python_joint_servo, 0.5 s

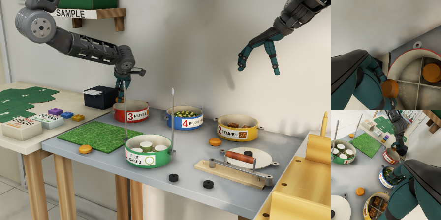R joints -5 76 -32 122 93 -48 -69, 299 -259 1041, 0 0 -100, -1 100 0, 96, tips 15 -12 123, 21 106 124, 4 106 125, -13 107 122. L joints -25 15 -15 100 -36 -60 59, 316 319 848, -12 25 -96, -88 -48 -1, 24, tips 15 -20 124, 15 -74 125, 7 -44 68, -10 -41 61. Torso joints 605. Base. Camera -814 -603 1294, 80 50 -33, 53 -85 0
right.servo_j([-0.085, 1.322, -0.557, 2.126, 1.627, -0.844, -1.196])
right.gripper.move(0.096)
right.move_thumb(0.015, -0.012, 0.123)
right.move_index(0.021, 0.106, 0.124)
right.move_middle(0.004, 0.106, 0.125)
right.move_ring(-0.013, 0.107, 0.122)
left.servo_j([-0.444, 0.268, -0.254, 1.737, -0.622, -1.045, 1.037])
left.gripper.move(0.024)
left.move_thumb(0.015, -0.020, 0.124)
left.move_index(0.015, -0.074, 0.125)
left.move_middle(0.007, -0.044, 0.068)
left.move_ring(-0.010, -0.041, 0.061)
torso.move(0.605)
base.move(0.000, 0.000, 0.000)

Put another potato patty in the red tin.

left.servo_j([-0.369, 0.223, -0.266, 1.518, -0.700, -0.937, 1.138])
left.gripper.move(0.009)
left.move_thumb(0.015, -0.024, 0.123)
left.move_index(0.015, -0.070, 0.124)
left.move_middle(0.007, -0.044, 0.069)
